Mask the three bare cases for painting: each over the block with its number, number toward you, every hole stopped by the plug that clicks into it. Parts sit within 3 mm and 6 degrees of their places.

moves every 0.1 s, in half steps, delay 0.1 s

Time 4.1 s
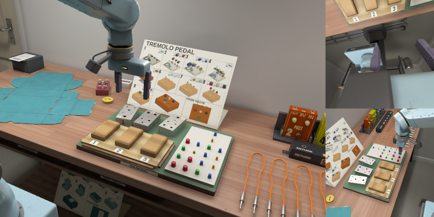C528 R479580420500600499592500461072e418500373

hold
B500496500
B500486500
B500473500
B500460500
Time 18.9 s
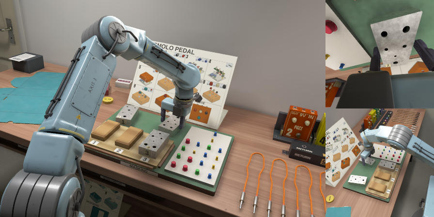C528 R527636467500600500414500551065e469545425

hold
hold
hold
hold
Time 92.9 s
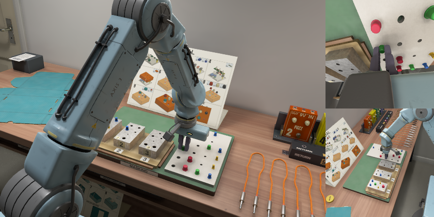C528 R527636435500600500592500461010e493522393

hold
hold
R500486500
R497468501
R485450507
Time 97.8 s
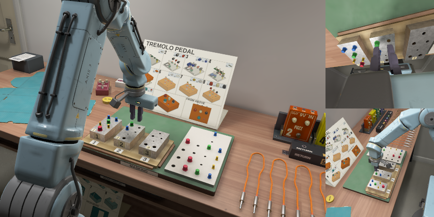C528 R487621454500600500592500461016e468515395

R593492484
R597498482
R597506482
R593518484
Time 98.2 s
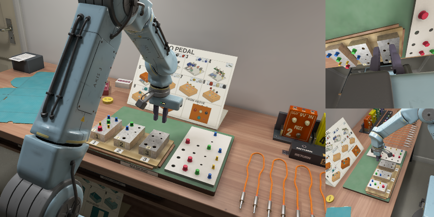C528 R508619450500600500592500461020e477516393

R588532485
R580546487
R563546490
R543538493
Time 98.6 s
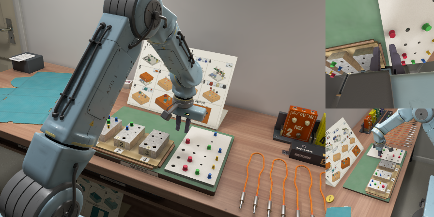C528 R526627447499600500592501461020e489522395

R523524494
hold
R502502501
hold
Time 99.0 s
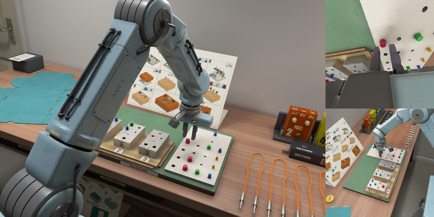C528 R531631446499600500592500461020e494525397

hold
hold
R500516500
R500530500
R502526501
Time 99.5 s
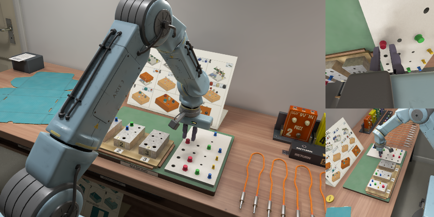C528 R531634446500600500592500461020e494526398

R500512500501502498480
R501504498
R503502499500500500500
R503500499
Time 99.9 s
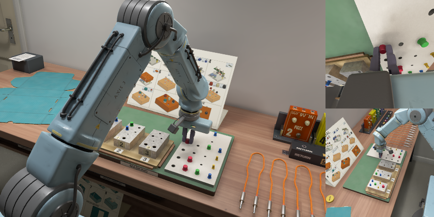C528 R531636446500600500592500460013e495528399

hold
hold
hold
hold
R500486500
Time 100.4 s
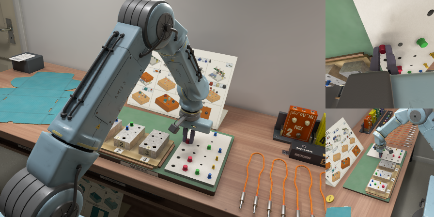C528 R531636446500600500592500461012e496528399

R498468499
R488452496
R472446495
R442456489
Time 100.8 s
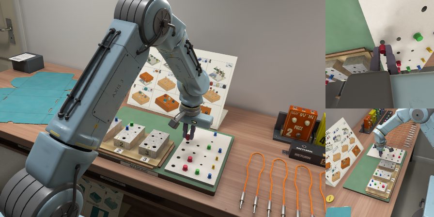C528 R530630446500600500592500461012e493524396

R419474483
R404490480
R402498481
R402500481
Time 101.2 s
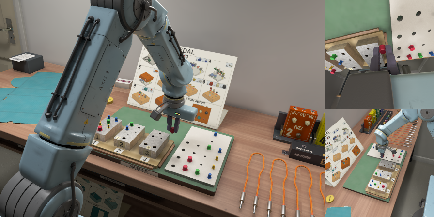C528 R514624443500600500592500461012e482516391

R403500482
R406500481
R410502482
R424502484
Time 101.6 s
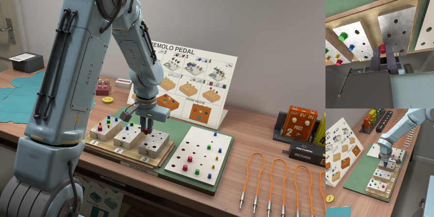C528 R493623439500600500592500460012e471511387

R437502489
R458504493
R475504495
R488502496
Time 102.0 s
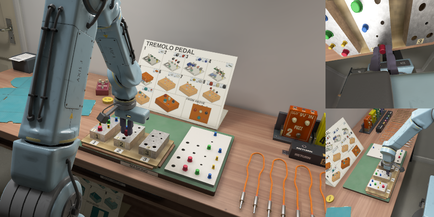C528 R479624436500600500592500461012e465509385

hold
hold
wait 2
R502506501
R502512501
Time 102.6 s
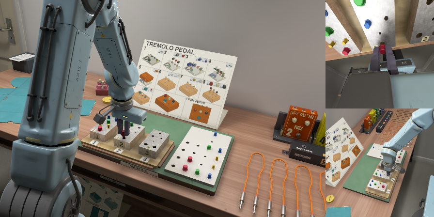C528 R477624435500600500592500461012e464509385

R502514501
R500516500
R500522500
R499526502
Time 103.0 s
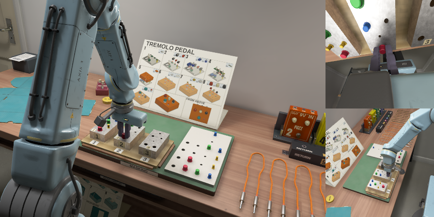C528 R477627436500600500592500461012e465510388

R499526502
hold
R500512500
R500504500
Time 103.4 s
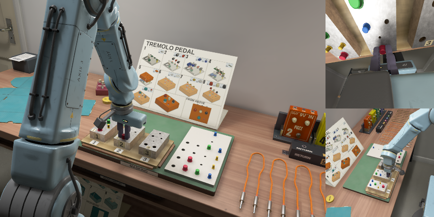C528 R477628436501600501592499460012e465511388

R500502500
hold
hold
R500502500499500502510
R500502500499500502507
